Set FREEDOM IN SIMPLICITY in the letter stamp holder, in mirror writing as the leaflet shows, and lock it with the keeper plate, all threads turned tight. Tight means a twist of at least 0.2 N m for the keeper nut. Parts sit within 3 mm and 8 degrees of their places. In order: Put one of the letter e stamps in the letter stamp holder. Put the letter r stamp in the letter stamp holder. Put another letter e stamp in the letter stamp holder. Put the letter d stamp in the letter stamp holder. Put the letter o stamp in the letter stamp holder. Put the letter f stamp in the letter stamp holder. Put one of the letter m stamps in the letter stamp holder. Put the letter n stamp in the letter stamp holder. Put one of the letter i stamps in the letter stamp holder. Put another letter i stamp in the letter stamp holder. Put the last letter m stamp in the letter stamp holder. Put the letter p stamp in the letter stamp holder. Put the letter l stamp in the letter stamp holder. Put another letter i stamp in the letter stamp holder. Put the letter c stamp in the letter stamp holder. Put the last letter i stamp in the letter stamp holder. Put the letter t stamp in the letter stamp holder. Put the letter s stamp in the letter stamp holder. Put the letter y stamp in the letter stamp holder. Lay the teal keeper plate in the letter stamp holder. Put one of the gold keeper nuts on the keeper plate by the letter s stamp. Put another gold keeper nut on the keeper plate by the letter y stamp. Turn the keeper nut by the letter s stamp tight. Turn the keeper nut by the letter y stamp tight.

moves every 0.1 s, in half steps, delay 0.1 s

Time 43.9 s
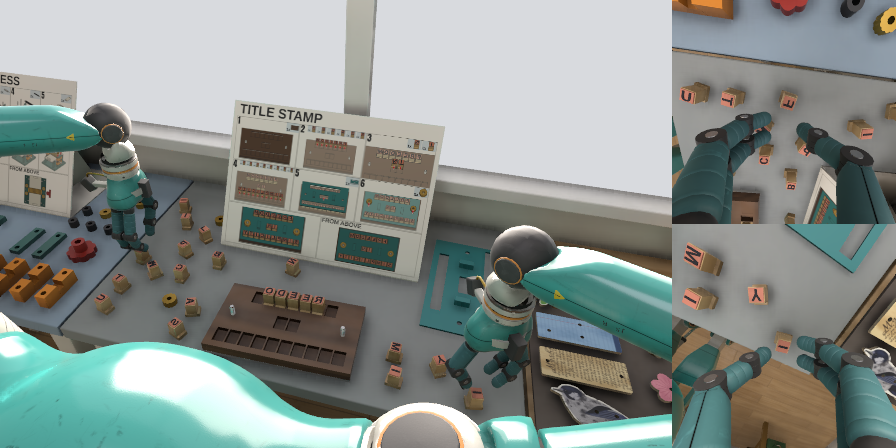C539 R555650346500600500596500529027t500477646i512522647m488522647e600581286 L407649419500600500514500599027t500523646i512478647m488478647e352577370

hold
hold
L503500499500498500500
hold
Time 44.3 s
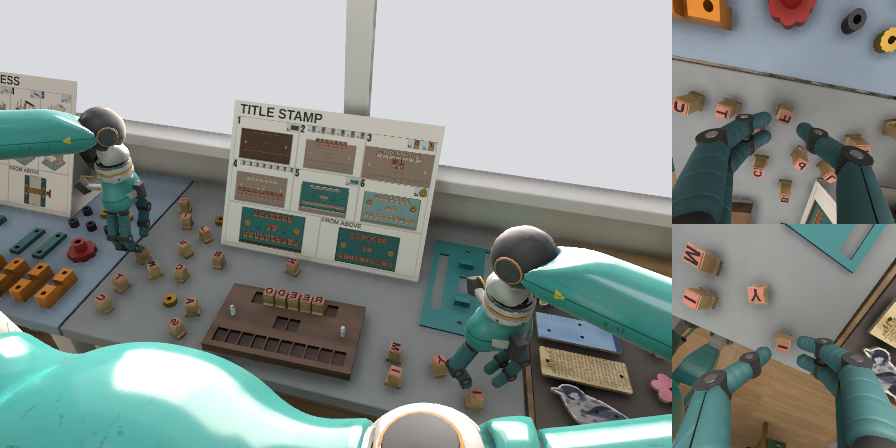C539 R555649346500600500596500529027t500477646i512522647m488522647e600581286 L406650419500600500513500599027t500523646i512478647m488478647e352577370

hold
L504514502
L506528501
L504532500500498500500
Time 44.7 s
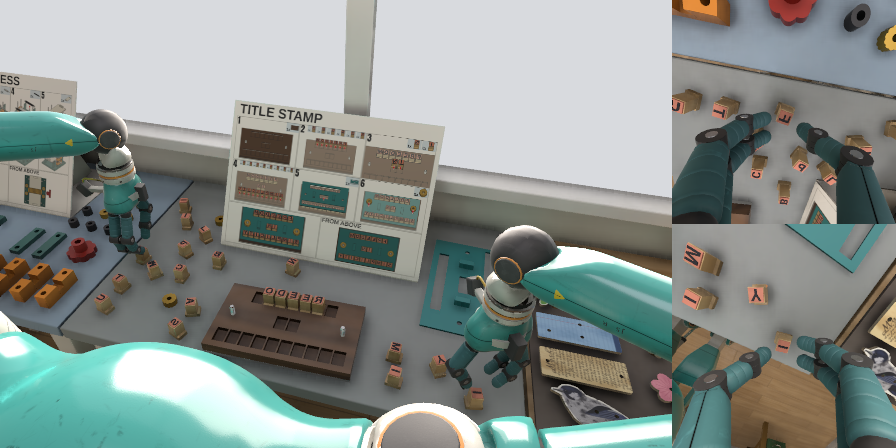C539 R555649346500600500596500529027t500477646i512522647m488522647e600581286 L407653419500600500512500599027t500523646i512478647m488478647e352578371

L502526501t500499500i500502500m500502500
L498522499
L500516500
L500508500
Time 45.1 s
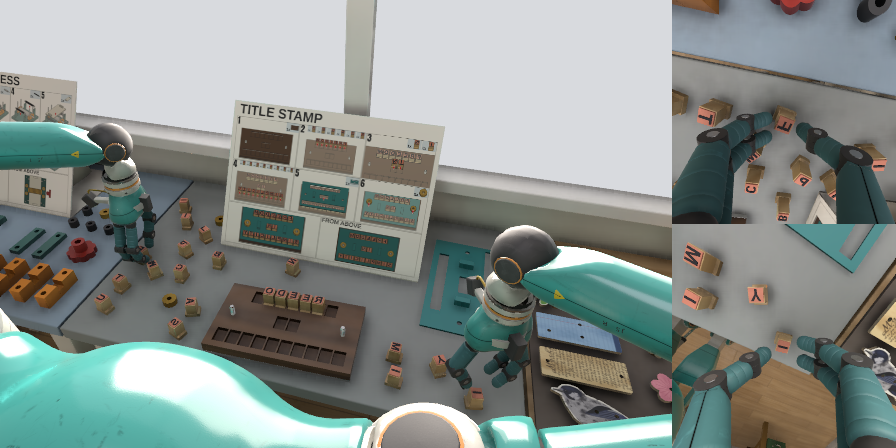C539 R555649346500600500596500529027t500477646i512522647m488522647e600581286 L407658419500600500511500599025t500522646i512480647m488480647e353579372

hold
Lt500494500i500505500m500505500
Lt500495498i500504499m500504499
L500502500t500485494i500511496m500511496
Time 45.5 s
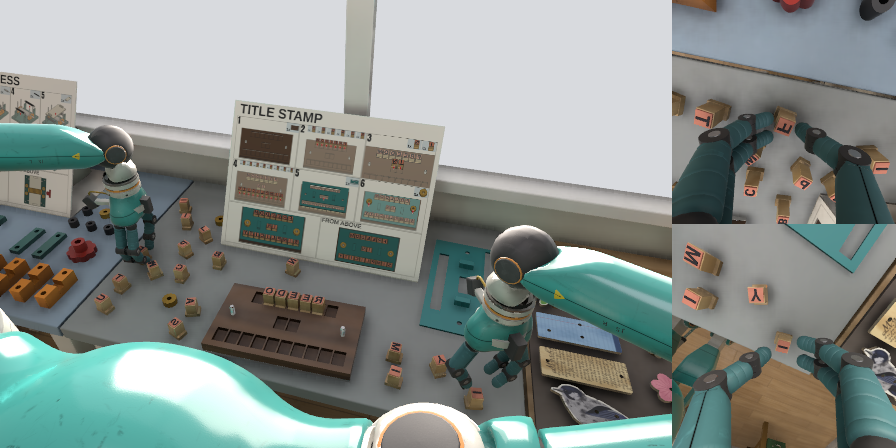C539 R555649346500600500596500529027t500477646i512522647m488522647e600581286 L407658419500600500511500599020t500519646i512482647m488482647e353580372

Lt500495499i500503499m500503499
Lt500491497i500507498m500507498
Lt500488495i500513496m500508497
Lt500489495i500512496m500507497
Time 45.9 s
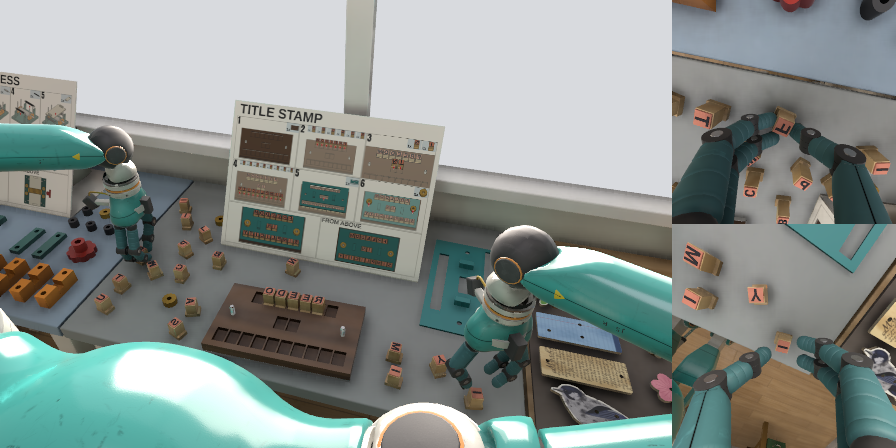C539 R555649346500600500596500529027t500477646i512522647m488522647e600581286 L407658419500600500511500599007t500512644i512484646m488491644e353580372

Lt500492497i500510497m500503499
Lt500496499i500509497m500498501
L500494500t500498500i500507498m500496502
L503464499502500501500t500499500i500506498m500495502
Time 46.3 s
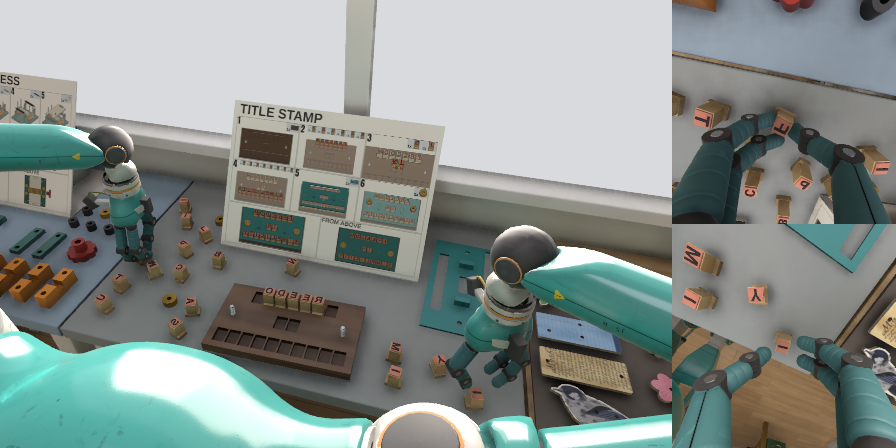C539 R555650346500600500596500529027t500477646i512522647m488522647e600581286 L407658419500600500512500599007t500512644i512484646m488492643e353579372

L512432494t500500501i500504499m500496502
L547430480505496503500t500501500i500503499m500496502
L584448467506492505500e538468523
L606466460507492508500i500502500m500497501
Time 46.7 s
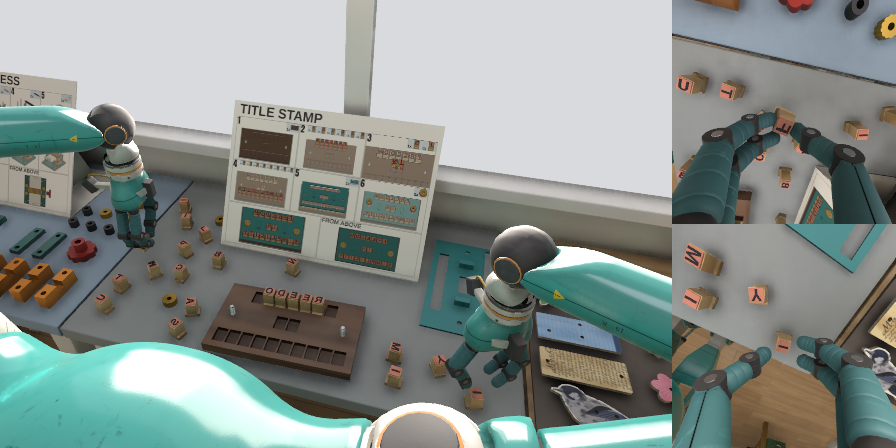C539 R555649346500600500596500529027t500477646i512522647m488522647e600581286 L417645415498600503509497600011t500515645i512484646m488488646e356575373

L614478457506492505500
L612486456506494505500t500499500
L612488456506494505500i500503499e593470542
L612490456505494503500e601468535
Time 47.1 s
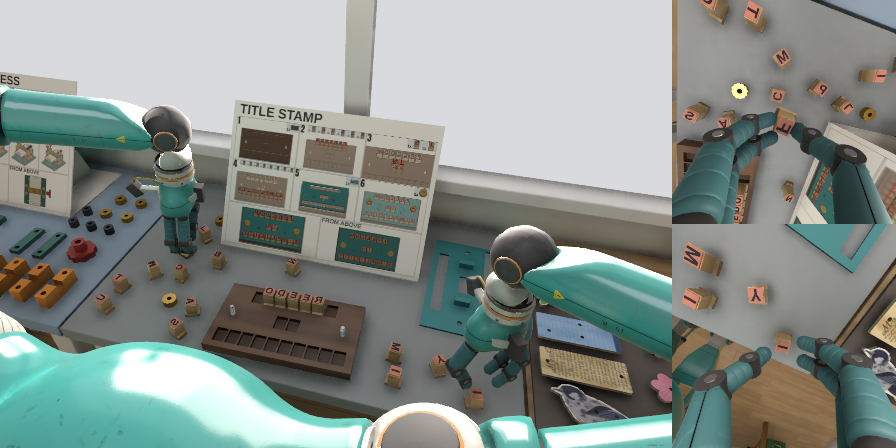C539 R555649346500600500596500529027t500477646i512522647m488522647e600581286 L438641407493599508505492600013t500515645i512484647m488486646e369570381

L613492454505494503500i500502499
L612494456505494503500
L612496456507494503500
L612500456507494503500t500499500i500501500e625486507
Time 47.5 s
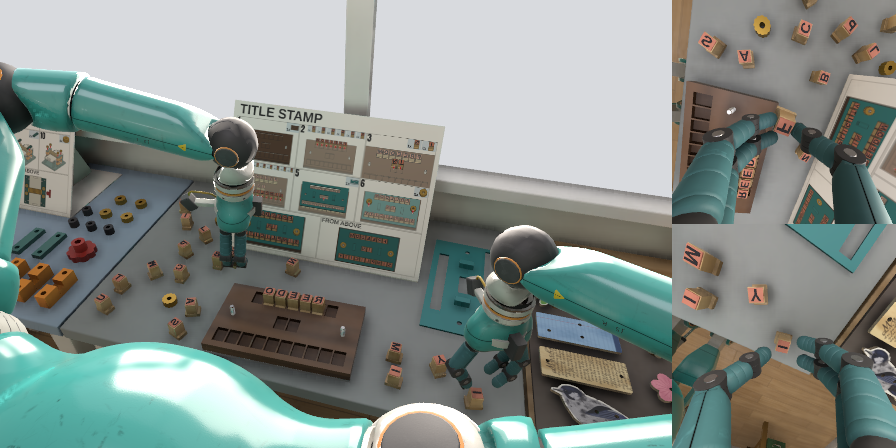C539 R555649346500600500596500529027t500477646i512522647m488522647e600581286 L466640396489599513500487599013t500515645i512485646m488486646e400564389

L613502454507494503500e626488496
L613504454507494503500e627492485
L610506455507494503500
L607512456507492503500
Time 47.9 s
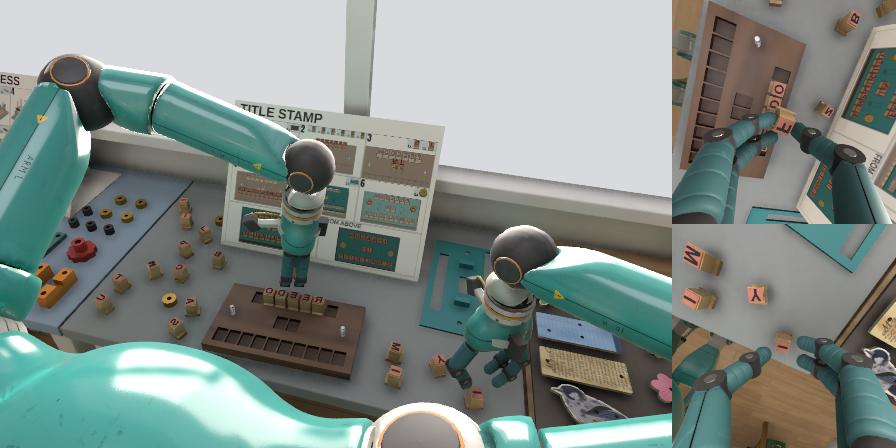C539 R555649346500600500596500529027t500477646i512522647m488522647e600581286 L490641386484597518495481598013t500515645i512484647m488486646e428562386

L599522461507492503500
L563538475508496502500
L525548490504498500500
L504534500
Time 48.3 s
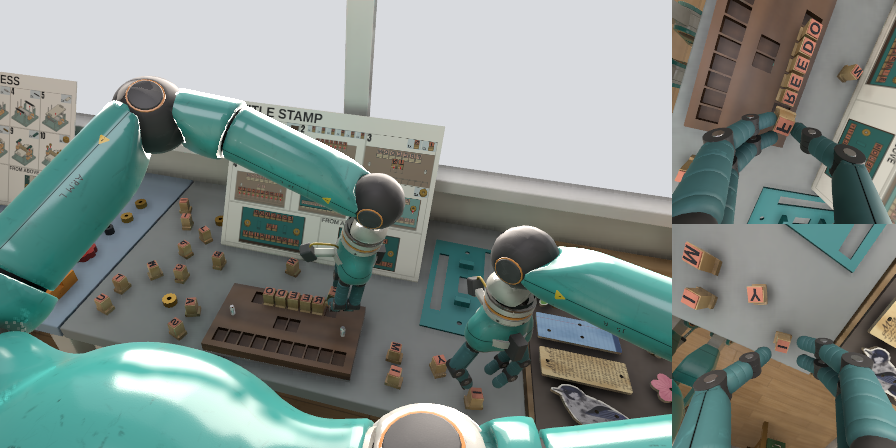C539 R555650346500600500596500529027t500477646i512522647m488522647e600581286 L505648380481596521492477597013t500515645i512484647m488486646e446568381

hold
hold
L498500499
hold
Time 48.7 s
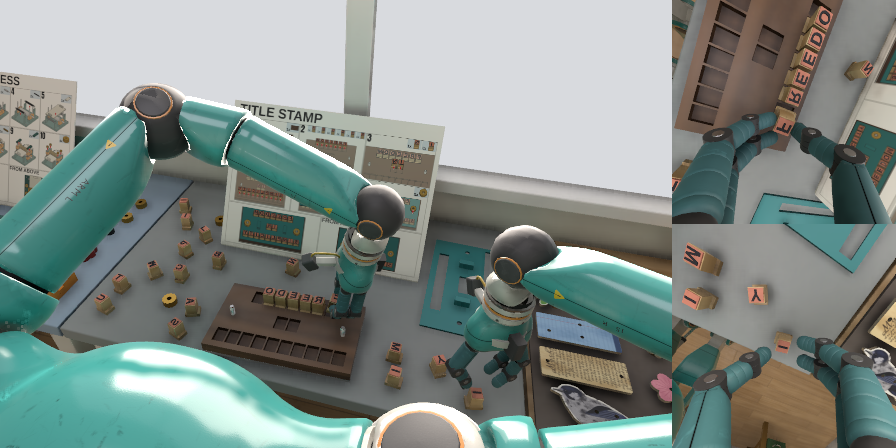C539 R555649346500600500596500529027t500477646i512522647m488522647e600581286 L505650380481596521492477597013t500515645i512484647m488486646e446568381

L496502505502498501500
L494506508504494502500
L497506505
L499506502
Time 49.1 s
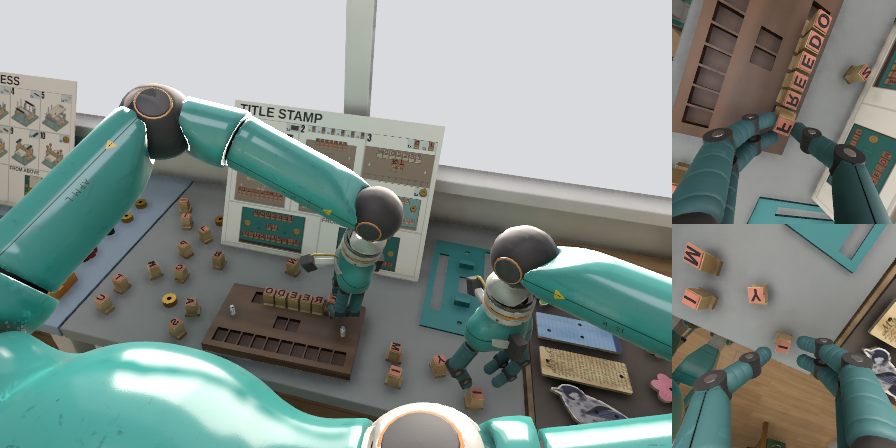C539 R555649346500600500596500529027t500477646i512522647m488522647e600581286 L504650381480595522489475596013t500515645i512484647m488486646e446569381

L500506500
L501508498i500501500
L503506495
L503504493498500499500
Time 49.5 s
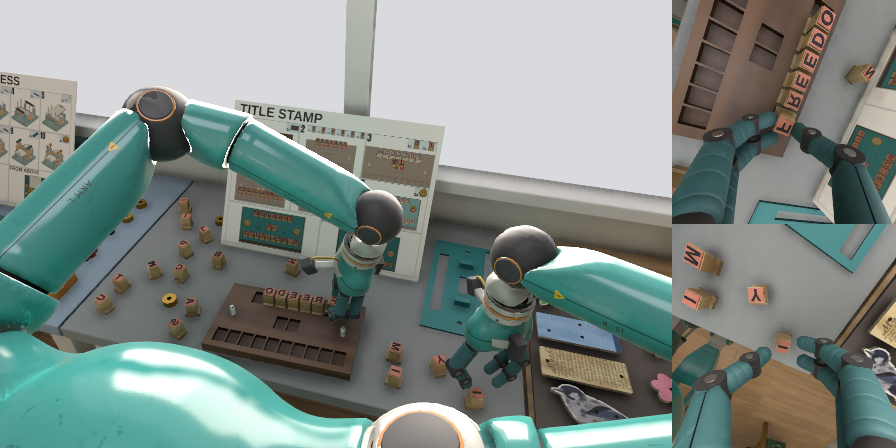C539 R555650346500600500596500529027t500477646i512522647m488522647e600581286 L504652381480595522489475596013t500515645i512484647m488486646e447570381

L499502497489500490500
L495504506480500482500
L489506513474500476500
L487510514472500475500t500500499
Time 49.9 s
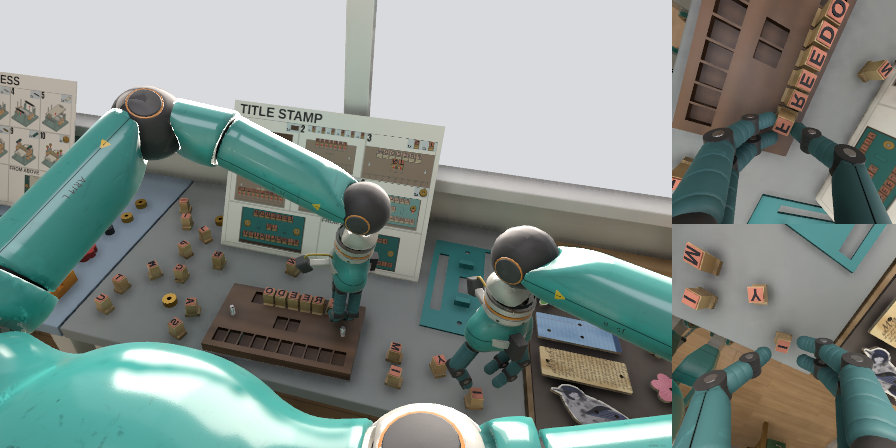C539 R555649346500600500596500529027t500477646i512522647m488522647e600581286 L503653381492599510487489599013t500515645i512484647m488486646e438572387

L491508509481500484500t500500499i500501500
Lt500501500i500499500m500499500
L503500499498500499500t500502501i500497500m500497500
Lt500503501i500496500
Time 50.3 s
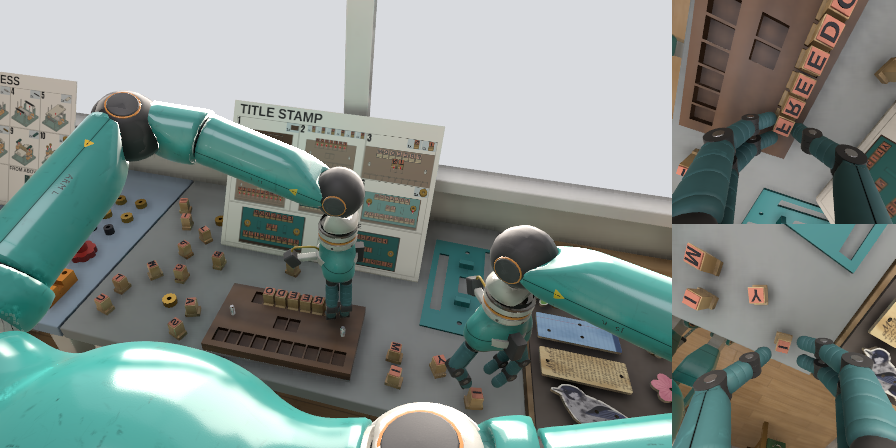C539 R555649346500600500596500529027t500477646i512522647m488522647e600581286 L503654382499600501487499599015t500516645i512483647m488485646e432575390

Lt500503500i500497500
Li500499500m500498500
hold
Lt500501500
Li500501499
hold
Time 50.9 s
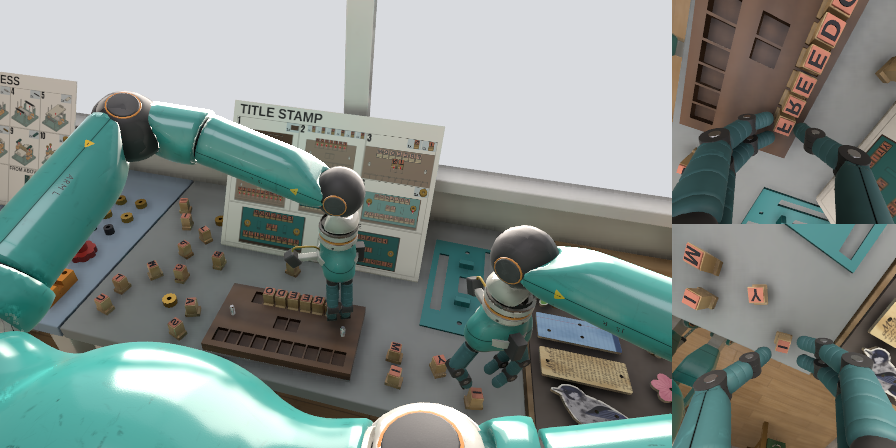C539 R555649346500600500596500529027t500477646i512522647m488522647e600581286 L503654382499600501486499599020t500519645i512481647m488482646e432575390

hold
L488470503500508500500t500504500i500497500m500496500
L472444509500516500500
L436450518500522500500t500503500
L400472528499528502500e400480510
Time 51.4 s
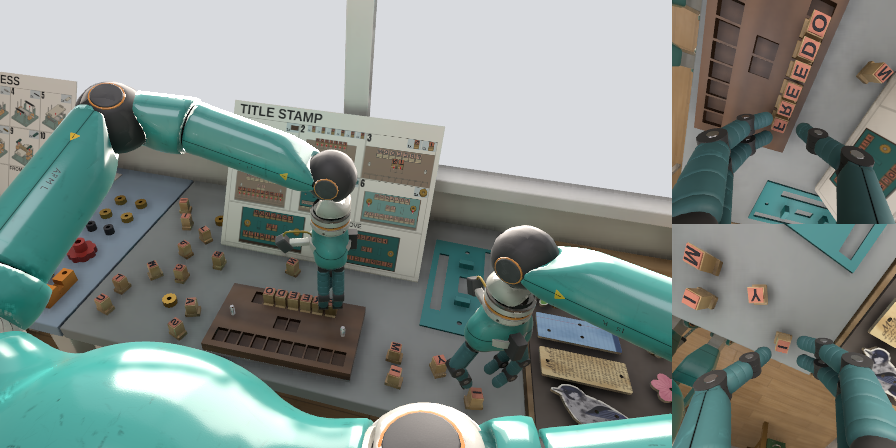C539 R555650346500600500596500529027t500477646i512522647m488522647e600581286 L496645384499600501497499600027t500523645i512479647m488479646e423571391

L383486535497528501500i500499500e381490508
L381492536498526499500e376498500
L382496534500524500500
L382498534499522502500
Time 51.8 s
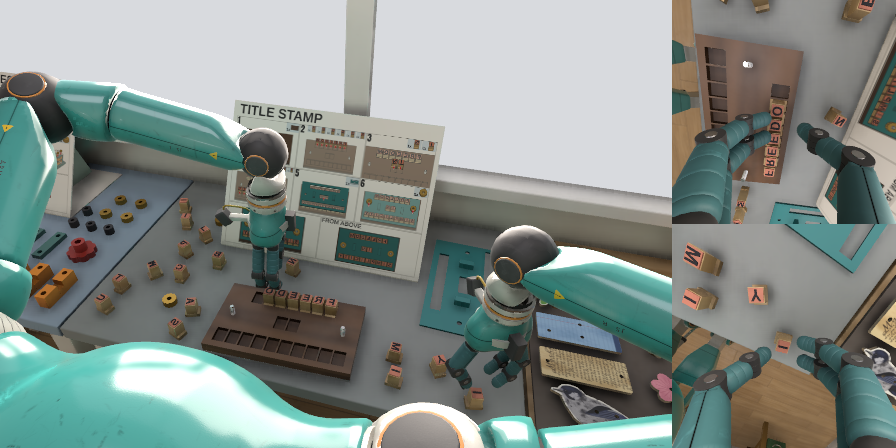C539 R555649346500600500596500529027t500477646i512522647m488522647e600581286 L470643392500600501517499598027t500523645i512478647m488478646e396570391

L382502534499522502500
L382504534499522502500
L384508533499522502500e400512459
L382510534499524502500e406510451
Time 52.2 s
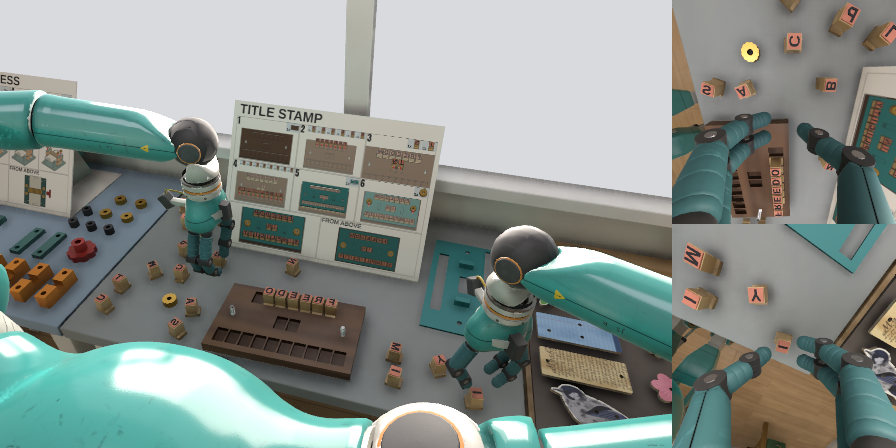C539 R555650346500600500596500529027t500477646i512522647m488522647e600581286 L444644400500600500534500594027t500523645i512478647m488478646e371573384

L382512534499526502500
L388518531499526502500
L407524527500526500500
L435526520500526500500
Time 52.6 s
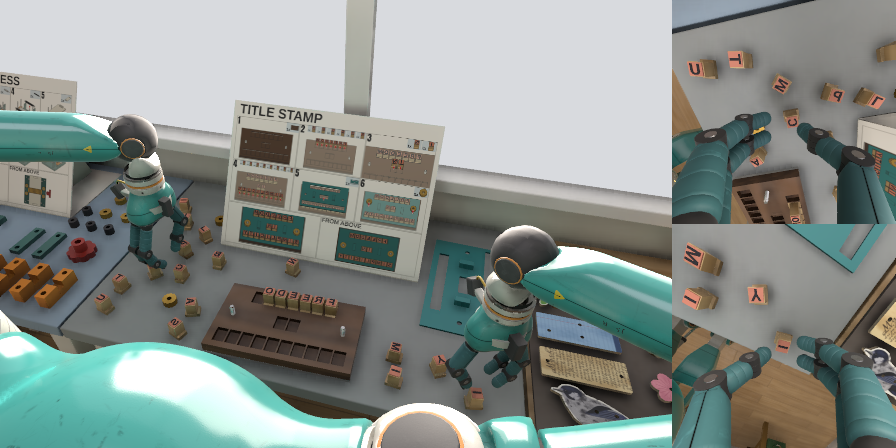C539 R555649346500600500596500529027t500477646i512522647m488522647e600581286 L420648406500600500551500586027t500523645i512478647m488478646e354578372

L465518512501518503500
L489506504
L500500500500500500500
hold
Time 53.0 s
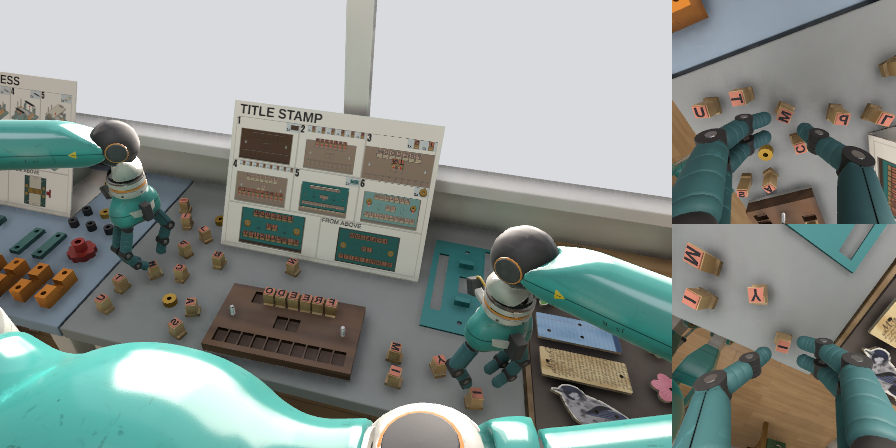C539 R555650346500600500596500529027t500477646i512522647m488522647e600581286 L416650408500600500558500582027t500523645i512478647m488478646e352579371

L500502500
L500512500500502500500
L502522501500504500500
L502526501
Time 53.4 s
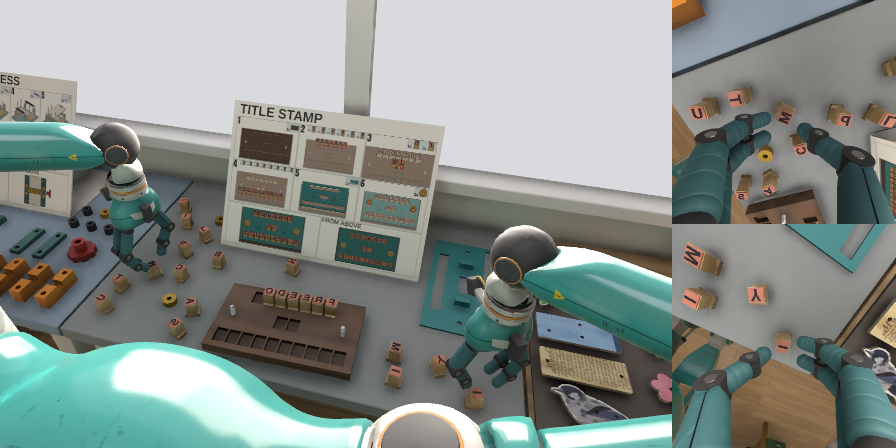C539 R555649346500600500596500529027t500477646i512522647m488522647e600581286 L416652408500600500559500581027t500523645i512478647m488478646e352579371

L500526500
L500522500t500496499i500503499m500503500
L500516500t500498500i500502500m500501500
L500508500t500495498i500504499m500503499
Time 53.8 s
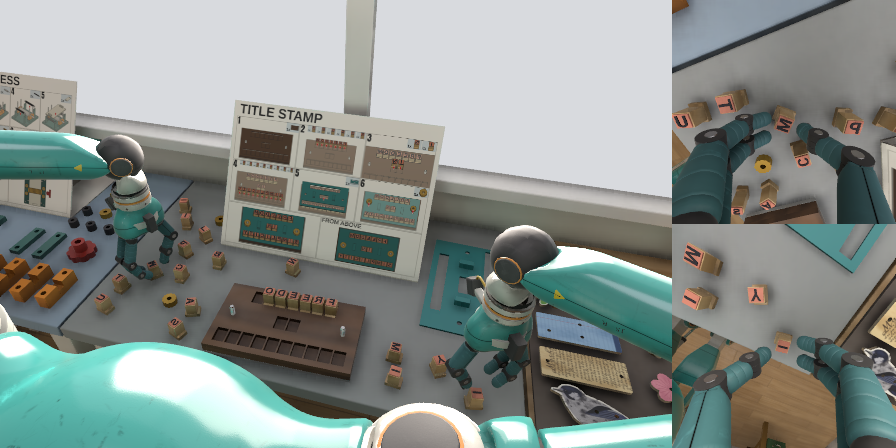C539 R555649346500600500596500529027t500477646i512522647m488522647e600581286 L416657408500600500559500581024t500521645i512479646m488480646e352581372

Lt500501500i500499500m500499500
L500500500i500500501m500500501
Lt500498501i500503501m500503501
hold
Li500505500m500505500
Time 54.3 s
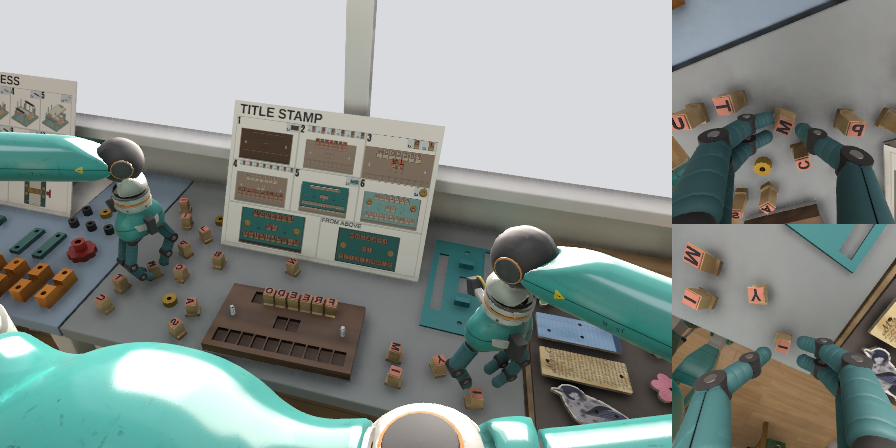C539 R555649346500600500596500529027t500477646i512522647m488522647e600581286 L416658408500600500559500581021t500520645i512481647m488481647e352581372

Lt500498499i500503499m500503499
L500502500t500491497i500508497m500508497
Lt500497499i500503499m500503499
L500500500t500494498i500506498m500505498
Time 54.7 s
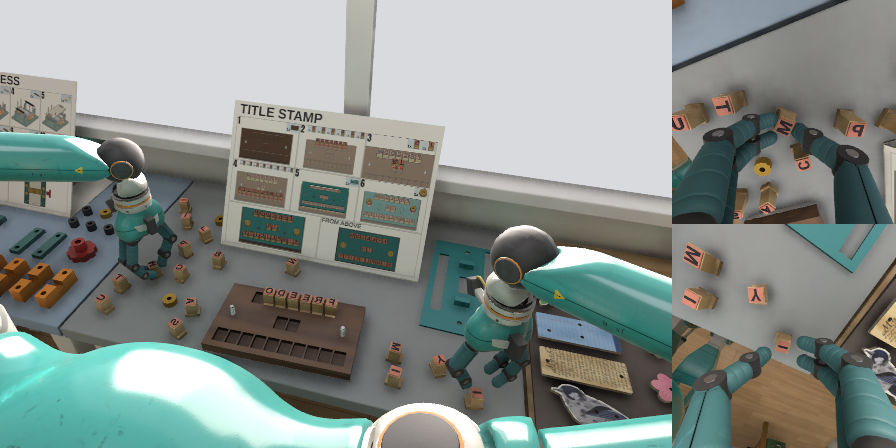C539 R555649346500600500596500529027t500477646i512522647m488522647e600581286 L416658408500600500559500581011t500515644i512485646m488488645e352581372

Lt500490496i500510497m500506498
hold
Lt500492497
Lt500495498i500509497m500501500
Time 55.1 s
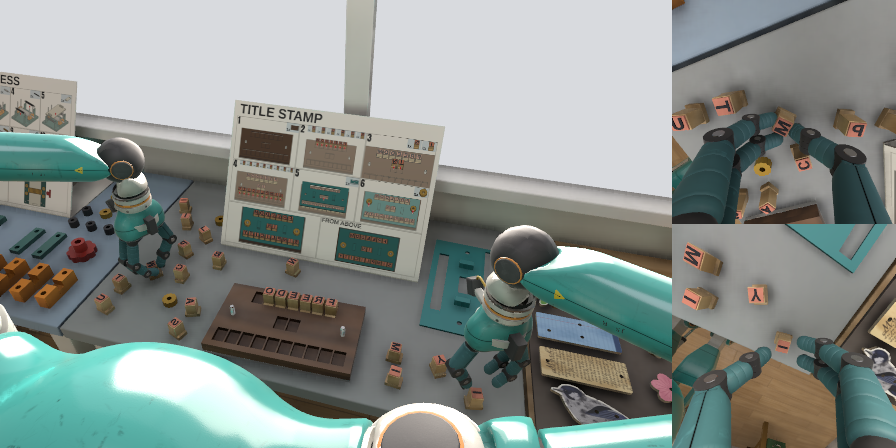C539 R555649346500600500596500529027t500477646i512522647m488522647e600581286 L416658408500600500559500581007t500513643i512485646m488493643e352581372

L500482500500502500500t500498500i500507498m500498502
L500448500501506498500t500499500i500506498m500496502
L508434497502522496500t500500501i500505499e497478488
L520448490502546496500t500501500i500504499m500496501e503480495
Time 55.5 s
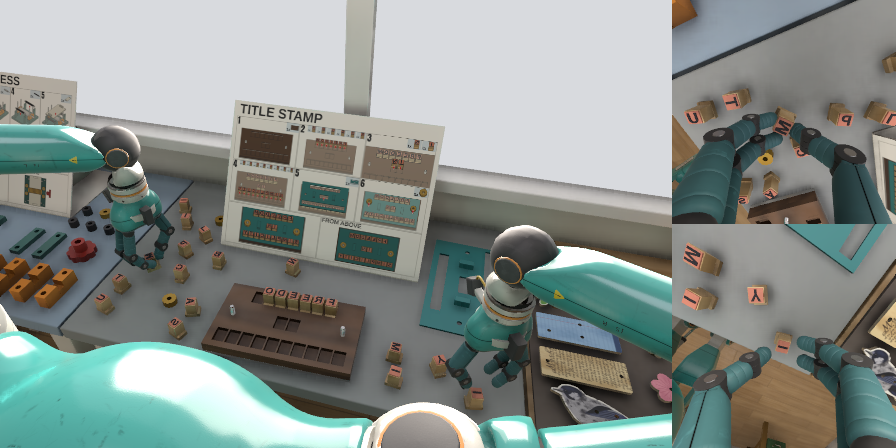C539 R555649346500600500596500529027t500477646i512522647m488522647e600581286 L416650408501600501562499578009t500514644i512485647m488491645e352580371

L533464487504562495500i500503499
L541474484505566494500m500497501
L547480480505566494500i500502499
L550484479507566495500
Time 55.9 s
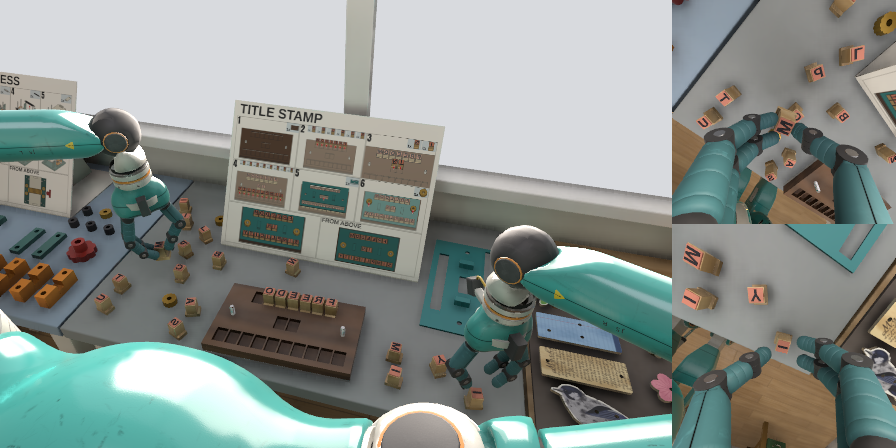C539 R555649346500600500596500529027t500477646i512522647m488522647e600581286 L425642404507600503593493536012t500516645i512486646m488487646e353577371

L552488480509566495500t500498499i500503499m500501500
L554492479509566495500t500497499e523492517
L555494478509568495500i500504499e524490518
L555494478511568496500
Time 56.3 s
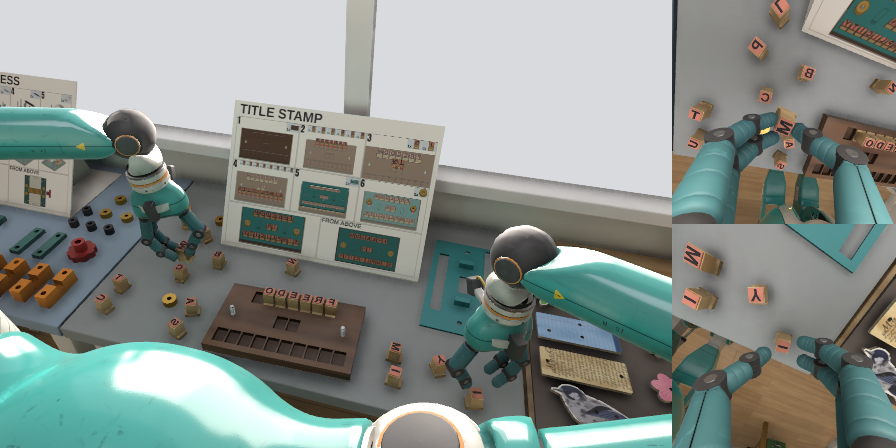C539 R555649346500600500596500529027t500477646i512522647m488522647e600581286 L437640399512599505598489485011t500516645i512486646m488488646e358575375

L556496480513566495500
L554498479513564495500
L555500478514566498500t500498500i500503499
L552502478514566498500e533496520
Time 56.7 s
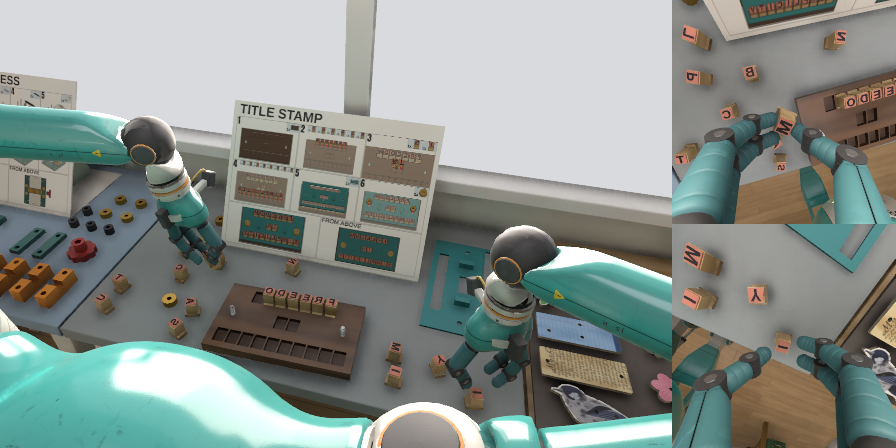C539 R555650346500600500596500529027t500477646i512522647m488522647e600581286 L448640395517598508582490444011t500515645i512486647m488488646e363576379

L550506479514564498500t500499500m500499500
L549508481517564497500i500502499
L544512483519566498500
L536516484520564501500t500499500m500499501
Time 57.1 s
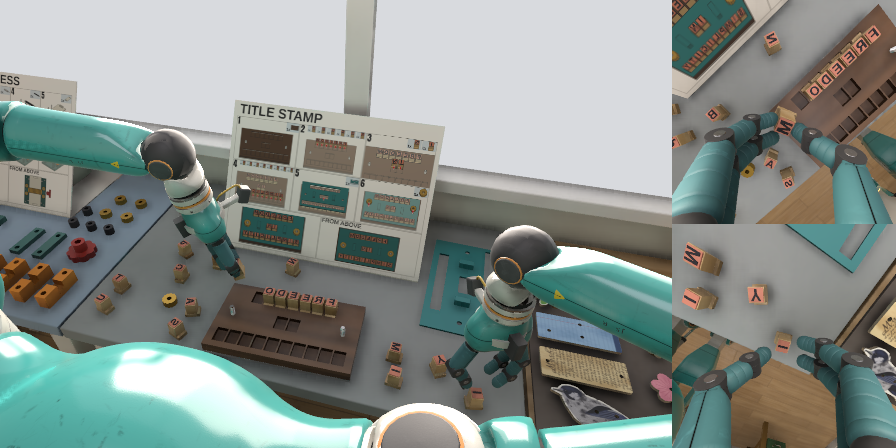C539 R555649346500600500596500529027t500477646i512522647m488522647e600581286 L460641390523597510539500408012t500516645i512485646m488487646e371577385

L528526489516552499500t500501500e518512513
L513542495509532500500i500501500m500499500e511512510
L503538499504516500500e504514506
L500518500t500499500
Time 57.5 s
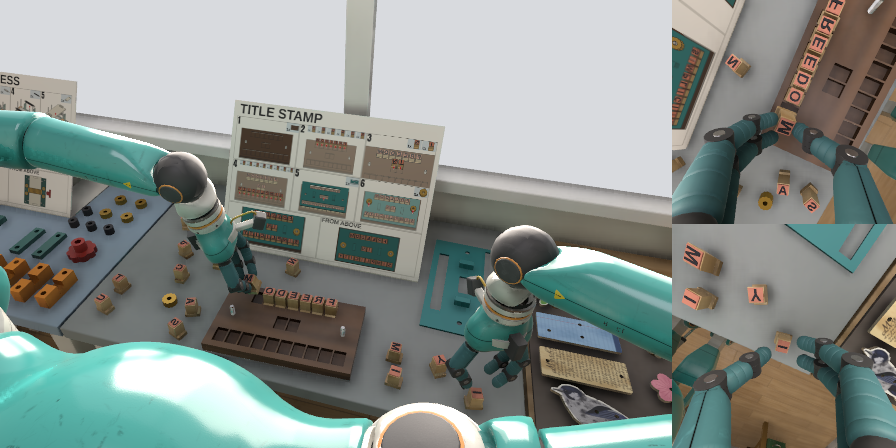C539 R555649346500600500596500529027t500477646i512522647m488522647e600581286 L463648389526596511513508401014t500517645i512486646m488487646e374578387

Lt500497500i500502500
Lt500496499i500503499m500502500
hold
L503502499498498499500t500498499m500501500
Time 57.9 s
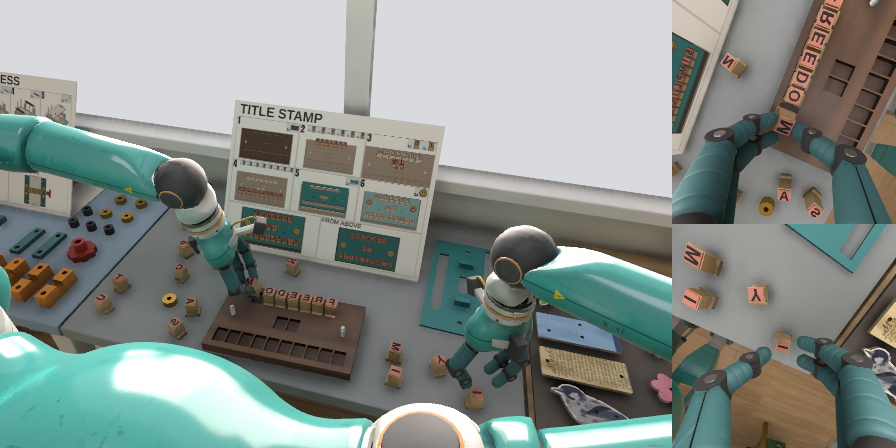C539 R555649346500600500596500529027t500477646i512522647m488522647e600581286 L464649389527596511512508401012t500516645i512485647m488488646e374580387

L509504500496498498500
L511504501496498498500t500499500
L506504501i500502499m500499500
L501506498499500497500t500499500
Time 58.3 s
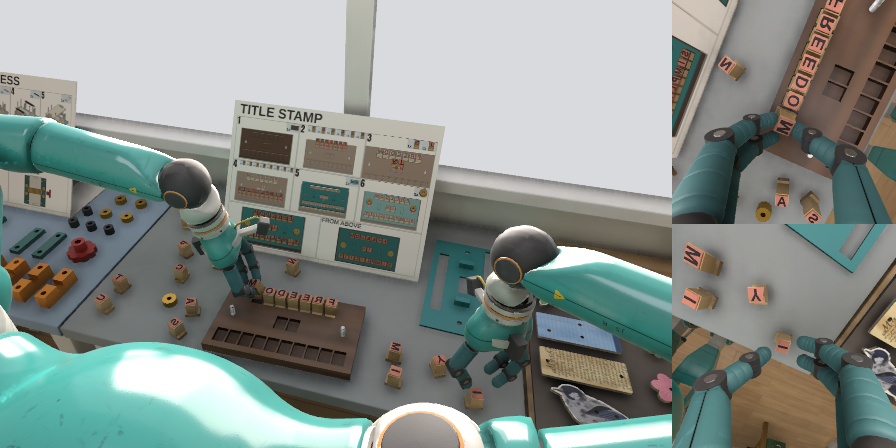C539 R555650346500600500596500529027t500477646i512522647m488522647e600581286 L465650389527596510513506401012t500516646i512486647m488488646e376580388

L498508499i500502500
L496506498500500500500
L494504495i500502500
L495502496497500507500
